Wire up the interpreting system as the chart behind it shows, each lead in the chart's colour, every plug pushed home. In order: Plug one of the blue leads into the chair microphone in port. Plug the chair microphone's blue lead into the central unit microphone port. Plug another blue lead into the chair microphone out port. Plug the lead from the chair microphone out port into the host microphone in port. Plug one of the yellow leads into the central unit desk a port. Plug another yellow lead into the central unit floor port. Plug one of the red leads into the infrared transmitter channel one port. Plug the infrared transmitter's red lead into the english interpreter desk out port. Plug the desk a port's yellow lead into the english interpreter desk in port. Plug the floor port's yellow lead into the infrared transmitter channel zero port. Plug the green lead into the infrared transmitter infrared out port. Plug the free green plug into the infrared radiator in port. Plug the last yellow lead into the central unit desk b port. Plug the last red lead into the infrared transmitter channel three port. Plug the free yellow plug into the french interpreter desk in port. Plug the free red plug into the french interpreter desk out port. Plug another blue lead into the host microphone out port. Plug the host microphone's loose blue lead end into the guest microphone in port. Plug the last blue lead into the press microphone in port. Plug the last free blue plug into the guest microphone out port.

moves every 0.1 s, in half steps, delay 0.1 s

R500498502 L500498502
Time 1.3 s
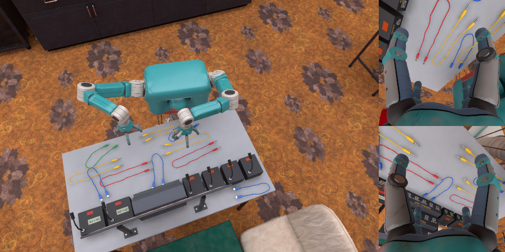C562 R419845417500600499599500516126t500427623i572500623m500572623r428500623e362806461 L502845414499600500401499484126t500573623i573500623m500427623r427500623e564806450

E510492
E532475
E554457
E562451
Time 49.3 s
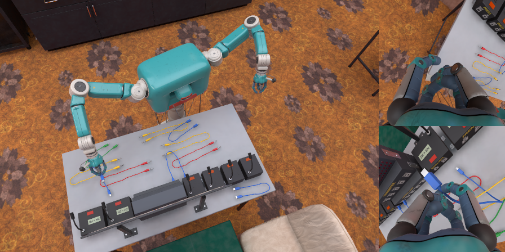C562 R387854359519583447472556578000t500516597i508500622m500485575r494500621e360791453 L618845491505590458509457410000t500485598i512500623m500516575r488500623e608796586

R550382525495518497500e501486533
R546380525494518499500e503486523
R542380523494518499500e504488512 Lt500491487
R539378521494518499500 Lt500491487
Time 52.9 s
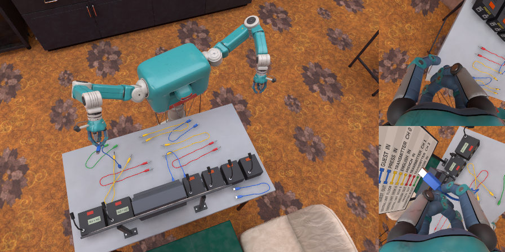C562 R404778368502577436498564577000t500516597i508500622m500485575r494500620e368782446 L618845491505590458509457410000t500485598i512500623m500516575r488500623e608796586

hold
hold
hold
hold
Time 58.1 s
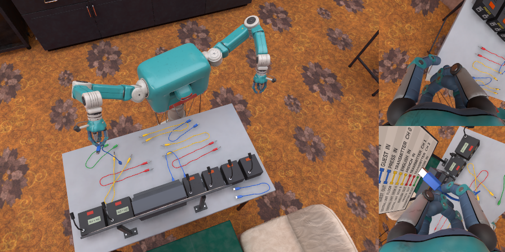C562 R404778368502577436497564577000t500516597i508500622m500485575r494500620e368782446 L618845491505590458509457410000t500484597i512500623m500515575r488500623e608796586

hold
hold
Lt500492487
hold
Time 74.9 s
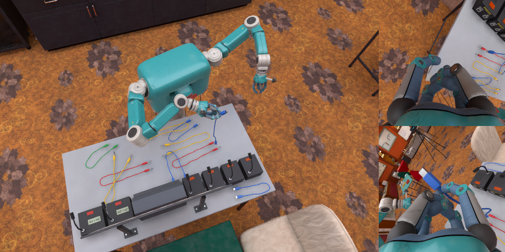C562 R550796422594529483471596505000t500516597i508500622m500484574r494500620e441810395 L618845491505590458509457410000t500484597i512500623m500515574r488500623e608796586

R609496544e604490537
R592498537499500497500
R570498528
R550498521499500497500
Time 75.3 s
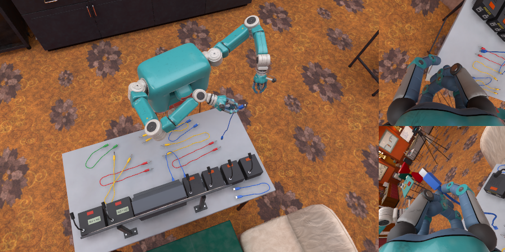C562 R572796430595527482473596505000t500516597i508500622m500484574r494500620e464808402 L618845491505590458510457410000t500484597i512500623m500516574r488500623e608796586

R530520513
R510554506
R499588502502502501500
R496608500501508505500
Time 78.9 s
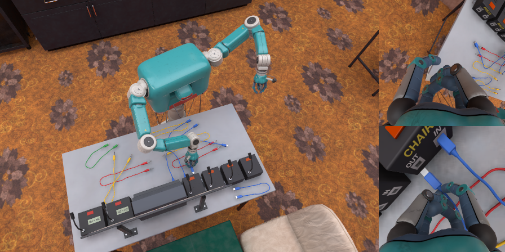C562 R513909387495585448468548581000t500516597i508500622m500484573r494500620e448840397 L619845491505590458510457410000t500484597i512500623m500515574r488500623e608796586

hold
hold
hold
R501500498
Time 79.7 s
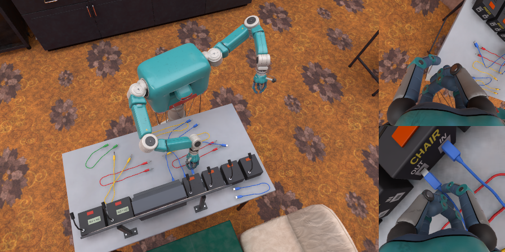C562 R513910384493585447468548582000t500516597i508500622m500484574r494500620e450840398 L618845491505590458509457410000t500484597i512500623m500515574r488500623e608796586

R501498494
R502496492
R502496492
R502496492
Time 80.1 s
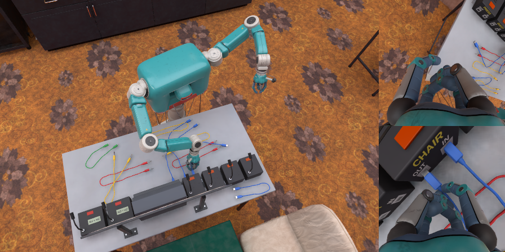C562 R514910383493585447468548582000t500516597i508500622m500484574r494500620e450840398 L618845491505590458509457410000t500484597i512500623m500516574r488500623e608796586

hold
hold
hold
R503498490
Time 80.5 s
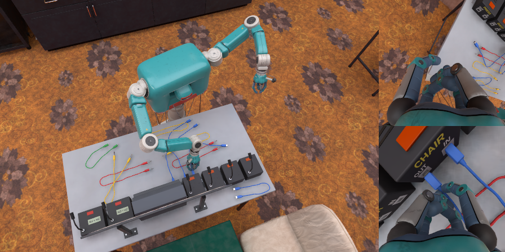C562 R514910383493585447468548582000t500516597i508500622m500484574r494500620e451840398 L618845491505590458509457410000t500484598i512500623m500516573r488500623e608796586

R506498483
R506496478
R506496474m500499504
R509496470
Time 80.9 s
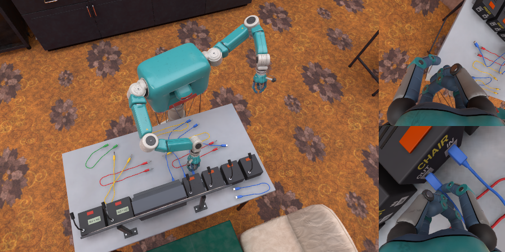C562 R515910381493585448467547582000t500516597i508500622m500484574r495500620e451840398 L618844492505590458509457410000t500484597i512500623m500515574r488500623e608796586

R509496470
R507496469
hold
R506496478
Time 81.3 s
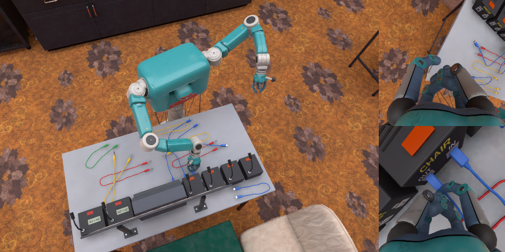C562 R515910381492586449467546582000t500516597i509500622m500485574r495500619e452840398 L618844492505590457509457410000t500484597i512500623m500516573r488500623e608796586

R502496485
R500498493
R498498499
hold
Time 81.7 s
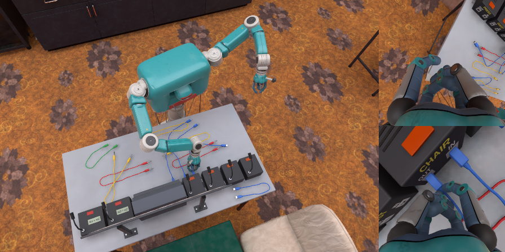C562 R515910381493585448468548582000t500516597i509500622m500485573r495500619e451840398 L618845491505590458509457410000t500484597i512500623m500515574r488500623e608796586

R499498497
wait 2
Ri506500500r492500502
Rr493500501
Ri507500500r493500500
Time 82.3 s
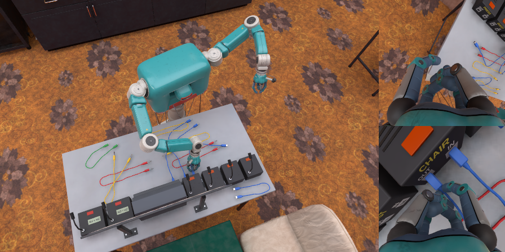C562 R515909381493585447468548582000t500517597i510500622m500485573r493500620e451840398 L618845491505590458509457410000t500484597i512500623m500516573r488500623e608796586

Rr492500501
Ri500500501r490500503
Ri498500500r491500504
Ri497500500r500500502
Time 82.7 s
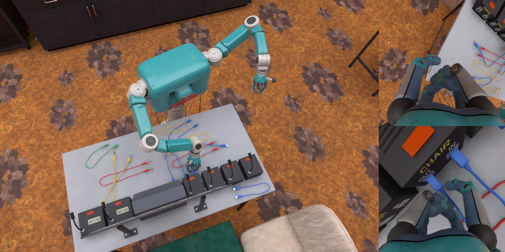C562 R515910380493585447468548581000t500516597i515500622m500485573r485500621e451840398 L618845491505590458509457410000t500484597i512500623m500515573r488500623e608796586

Ri497500500r505500501
Ri498500501r506500501
hold
hold
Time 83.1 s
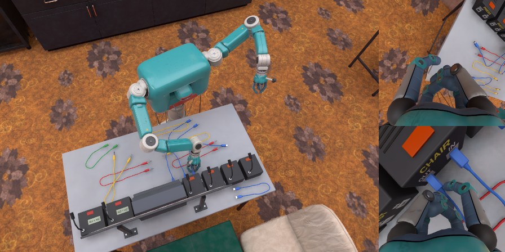C562 R515910380493585447468548581000t500517597i512500623m500485573r487500623e451840398 L618845491505590458509457410000t500484597i512500623m500516573r488500623e608796586

hold
R497474510
R495448520500498500500
R498426534499484497500
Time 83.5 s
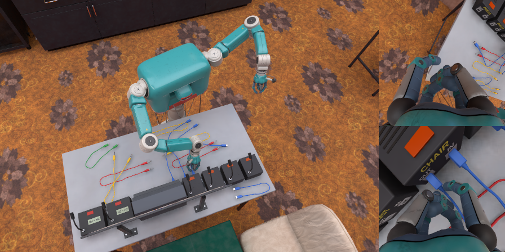C562 R514906382493585447468548581000t500517597i512500623m500485573r488500623e450839398 L618845491505591458509457410000t500484598i512500623m500516573r488500623e608796586

R507416546501468494500
R528428559505450491500e483450490
R548448568505434491500m500499505
R563468570508428491500
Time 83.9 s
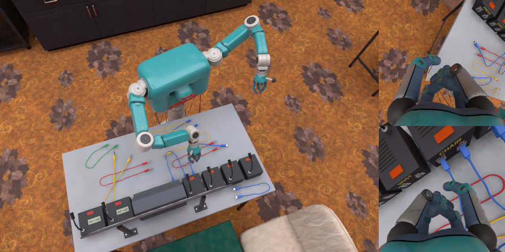C562 R519891393513585450448549570000t500516597i512500623m500484573r488500623e446830395 L618844491505590458509457410000t500484597i512500623m500515573r488500623e608796586

R570482570511426490500
R576490569511426490500
R576496569511426493500
R577508567512426496500e530506509
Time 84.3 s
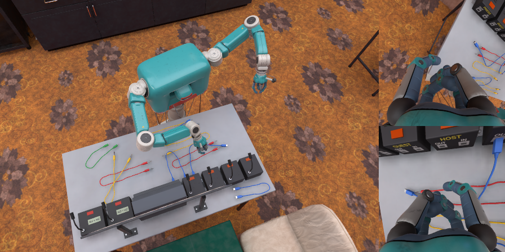C562 R535888408541586471421549536000t500516597i512500623m500485573r488500623e448828395 L618845491505590458509457410000t500484597i512500623m500516573r488500623e608796586

R574522563512428496500e543512514
R564542557509448496500
R549558546505470499500
R534554532503486499500 L499496502
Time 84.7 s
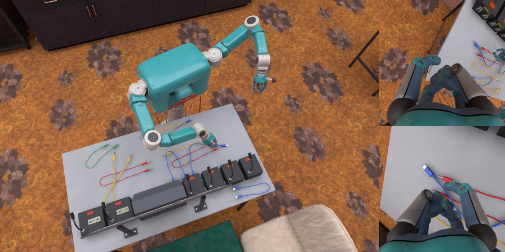C562 R550895422550587498413550502000t500517597i512500623m500484573r488500623e456831398 L618845491505591458509457410000t500484597i512500623m500516573r488500623e608796586

R521540520
R510520511
R501504505
R499498502498500499500
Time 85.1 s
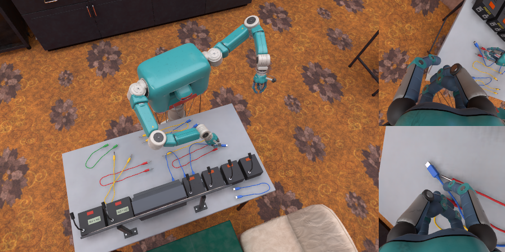C562 R555903426550587501413550499000t500516596i512500623m500485573r488500623e462838402 L618845491505590458509457410000t500484597i512500623m500516573r488500623e608796586

R498498499
hold
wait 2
Ri505500500r495500500
hold
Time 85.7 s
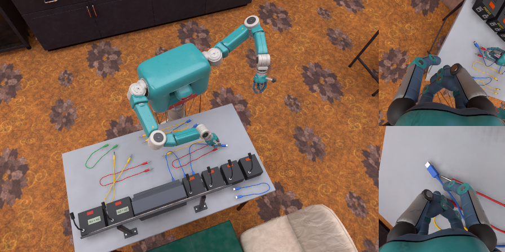C562 R555903425550587500413550499000t500517597i512500623m500484572r488500623e462838402 L618845491505590458509457410000t500484597i512500623m500516573r488500623e608796586

hold
hold
hold
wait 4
R520510505
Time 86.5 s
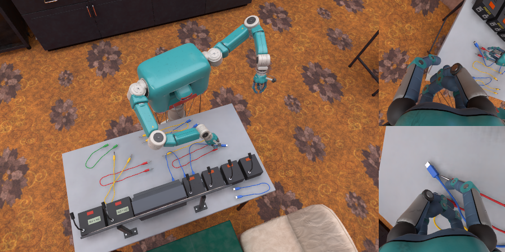C562 R555903425550587500413550499000t500517597i517500623m500484573r483500623e462838402 L618845491505590458509457410000t500484598i512500623m500516573r488500623e608796586

R543522510502500501500
R553532513503502499500
R551536512503502499500
R533538508
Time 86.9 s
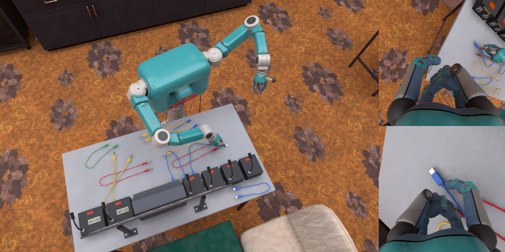C562 R562907427550587501413550500000t500517597i517500623m500484572r483500623e469841406 L618845491505590458510457410000t500484597i512500623m500516573r488500623e608796586

R514534504
R503520502
hold
hold
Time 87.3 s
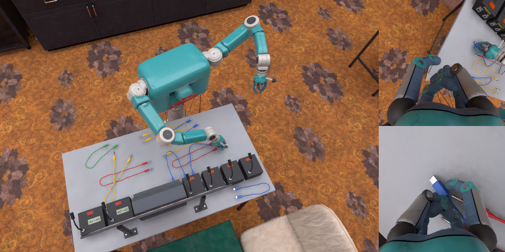C562 R567915428550587501413550501000t500516597i517500623m500484573r483500623e473846411 L618845491505590458509457410000t500484597i512500623m500516573r488500623e608796586

Ri493500500r507500500
Ri486500493r514500493
Ri486500493r514500493
Ri486500492r514500492
Ri487500492r514500492
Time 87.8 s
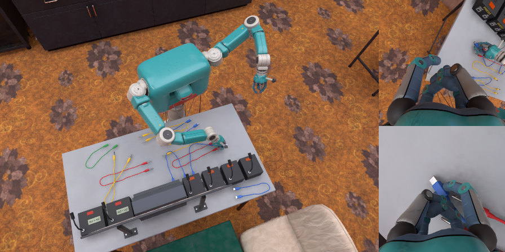C562 R567915428550587501413550501000t500517597i512500622m500484572r488500622e473846411 L618845491505590458509457410000t500484597i512500623m500516573r488500623e608796586

hold
hold
hold
hold
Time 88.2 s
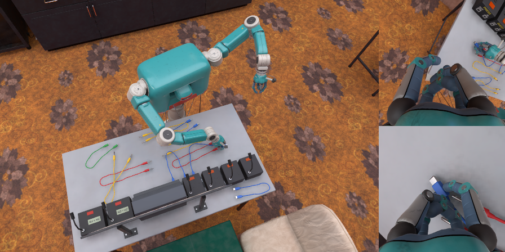C562 R567915428550587501413550501000t500516596i512500622m500484573r488500622e473846411 L618845491505590458509457410000t500484597i512500623m500516573r488500623e608796586

R488478497
R475456495500502500500
R464436490500512500500
R453426486498526499500
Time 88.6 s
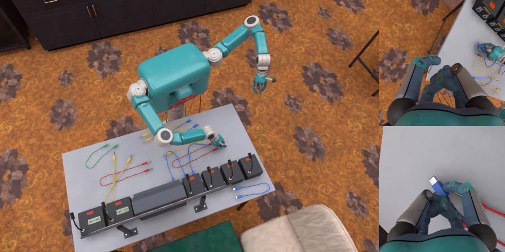C562 R563909427550587500413550502000t500517597i512500621m500484572r488500622e471843408 L618845491505590458509457410000t500484597i512500623m500516573r488500623e608796586

R441428478498546499500e459456466
R432440473498562499500
R426456465498570499500
R421474460499572497500
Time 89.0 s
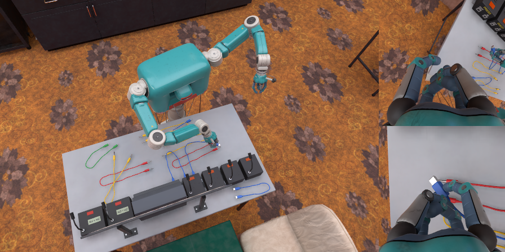C562 R550895421548586481421551532000t500516596i512500621m500484573r488500622e462835401 L618845491505590458509457410000t500484597i512500623m500516573r488500623e608796586

R420490454498572499500
R423500449498572499500
R433518444497572501500
R448534439497566501500
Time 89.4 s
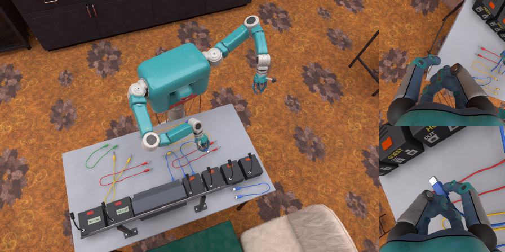C562 R533894410532585458449553568000t500517597i512500621m500484572r488500622e454837398 L618844491505590458509457410000t500484597i512500623m500516573r488500623e608796586

R473548440497546501500
R493554445498526499500
R506548459500512500500e505520508
R506534474e506512506
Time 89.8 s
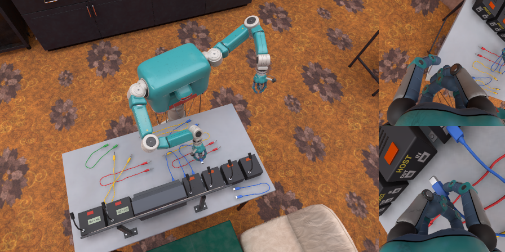C562 R528905397518584449472554580000t500517597i512500621m500484572r488500622e452843399 L618845491505590458509457410000t500484597i512500623m500516573r488500623e608796586

R505516487e503504502
hold
hold
hold
hold
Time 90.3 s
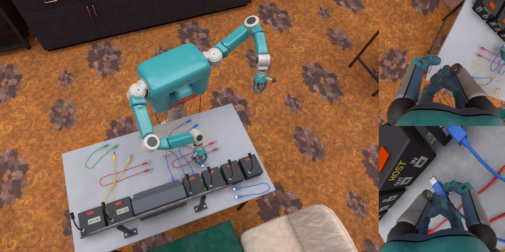C562 R529908394518584449472554580000t500517597i512500621m500484572r488500622e453845400 L618845491505590458509457410000t500484597i512500623m500516573r488500623e608796586

hold
R505500484495500497500
R512506468491500495500
R513506466493500496500
R510502471
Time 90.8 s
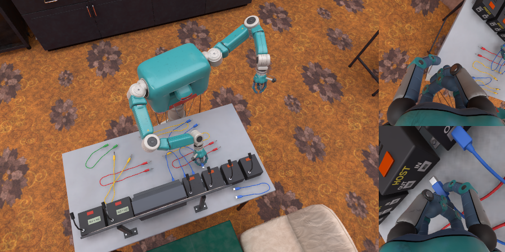C562 R530909391519582447473557578000t500517597i512500621m500484572r488500622e453845400 L618844491505590458509457410000t500484597i512500623m500516573r488500623e608796586

R505498484
R502496497
hold
hold
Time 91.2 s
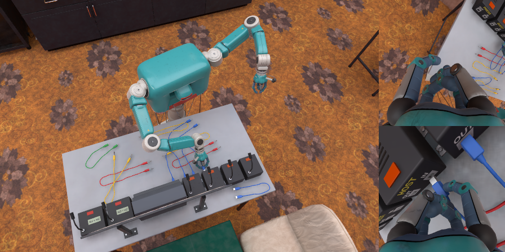C562 R532909387520582446473558577000t500517596i512500621m500484572r488500622e453845400 L618845491505590458509457410000t500484597i512500623m500516573r488500623e608796586

R498498499498500499500
R499498497497500498500
R500500496
R501498494
R502498492
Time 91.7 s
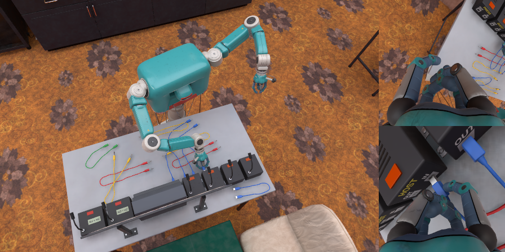C562 R532910386521581445474559576000t500517597i512500621m500484572r488500622e453846400 L618845491505590458509457410000t500484597i512500623m500516573r488500623e608796586

R502496492
R504496493
R502496492
hold
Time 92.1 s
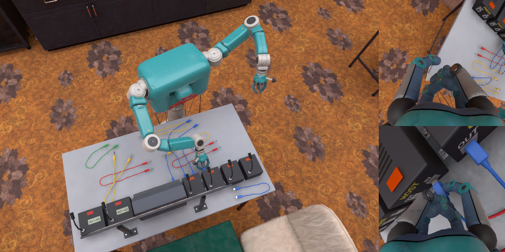C562 R532910385521581445474559577000t500517596i512500621m500484572r488500622e453846400 L618844491505590458509457410000t500484597i512500623m500516573r488500623e608796586

hold
R500498496
hold
hold
R502496492
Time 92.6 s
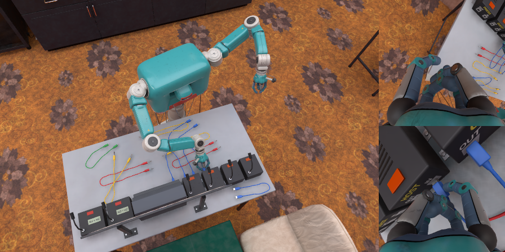C562 R533910384521581445474559577000t500517597i512500621m500484572r488500622e453846400 L618844491505590458509457410000t500484597i512500623m500516573r488500623e608796586

R504496486
R504496481
R506496478
R508496475
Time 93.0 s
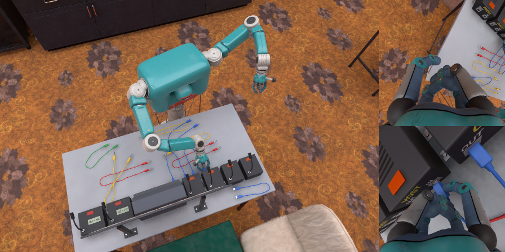C562 R533910383521581445474558577000t500517596i512500621m500484572r489500622e454846400 L618844492505590458509457410000t500484597i512500623m500516573r488500623e608796586

R506496474
R504496477
R505496480
R502496489m500499505
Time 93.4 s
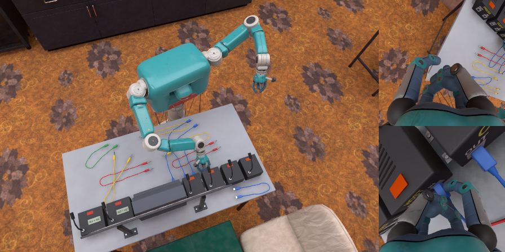C562 R534910382521581446473558577000t500517596i513500621m500484572r490500621e454846401 L618844492505590457509457410000t500484597i512500623m500516573r488500623e608796586

R499496497 Lm500501505
R498496499
hold
hold
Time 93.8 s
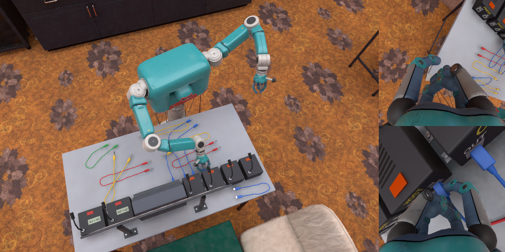C562 R533910382521581445474559577000t500517597i513500621m500484572r489500621e454846400 L618845491505590458509457410000t500484597i512500623m500516573r488500623e608796586

Ri502500499r498500499
Ri506500500r493500500
Ri507500499
Ri507500499r493500499
Ri501500501r498500501
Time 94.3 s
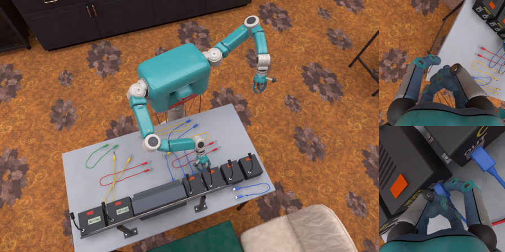C562 R533910382521581445474559576000t500517597i516500621m500484572r485500621e454846400 L618845491505590458509457410000t500484597i512500623m500516573r488500623e608796586

Ri497500502r501500502
Ri494500501m500499505r504500501
Ri496500501r503500501
Ri498500501r502500501
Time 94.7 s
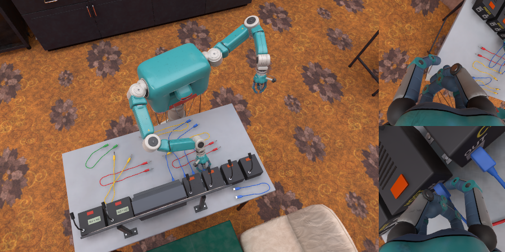C562 R533910382521581445474559576000t500517597i517500622m500484572r483500622e454846400 L618845491505590458509457410000t500484597i512500623m500516573r488500623e608796586

hold
hold
hold
R497474510
R491448518500498500500
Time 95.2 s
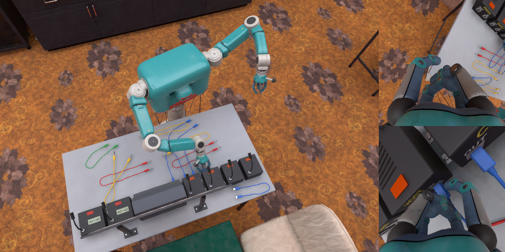C562 R533910382521581445474559576000t500517596i515500623m500485572r485500623e454846400 L618845491505590458509457410000t500484597i512500623m500516573r488500623e608796586

R478426524499494502500
R461418526501486503500
R431426522502468501500e409440469 Lm500501505
R401446513502450501500
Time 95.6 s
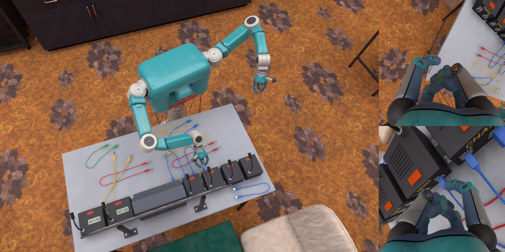C562 R529896386523581446469559575000t500517597i515500623m500484572r485500623e448838397 L618845491505590458509457410000t500484597i512500623m500516572r488500623e608796586

R384468503503436502500
R377486499503430502500
R377492496503428502500
R381492496502430504500e361422545
